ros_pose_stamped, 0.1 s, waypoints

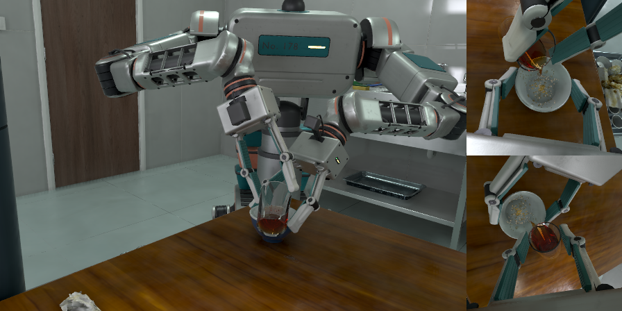R 696 -103 862, 37 34 -86, 40 78 48, 56. L 673 -95 802, 43 -59 -68, -80 -60 0, 94. Camera 1373 -193 1093, -97 2 -25, 1 100 3
right_pose: {position: {x: 0.6963, y: -0.1034, z: 0.8616}, orientation: {x: 0.246, y: 0.934, z: 0.218, w: 0.143}}
right_gripper: {position: 0.0565}
left_pose: {position: {x: 0.6731, y: -0.0954, z: 0.8015}, orientation: {x: 0.820, y: -0.412, z: 0.355, w: 0.180}}
left_gripper: {position: 0.0937}

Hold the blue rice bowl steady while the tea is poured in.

right_pose: {position: {x: 0.6918, y: -0.0993, z: 0.8598}, orientation: {x: 0.166, y: 0.940, z: 0.236, w: 0.180}}
right_gripper: {position: 0.0466}
left_pose: {position: {x: 0.6730, y: -0.0953, z: 0.8015}, orientation: {x: 0.819, y: -0.410, z: 0.360, w: 0.176}}
left_gripper: {position: 0.0884}
